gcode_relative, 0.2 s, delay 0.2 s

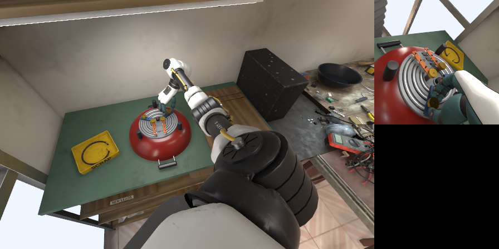R 483 -456 129, 0 -1 -100, 26 97 -1, 17, tips 14 31 124, 24 63 125, 6 62 125, -10 40 63, -22 40 58. Base. Head -51 51. Camera 41 -65 732, 40 -49 -78, -78 -63 0

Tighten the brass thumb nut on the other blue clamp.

G91 G1 X0.1 Y0.7 Z-0.1 A-0.1 B-0.5 C-17.7 S1.6
M100 (ring) 0.1 0.5 -1.2
M100 (little) 0.2 0.6 -1.2
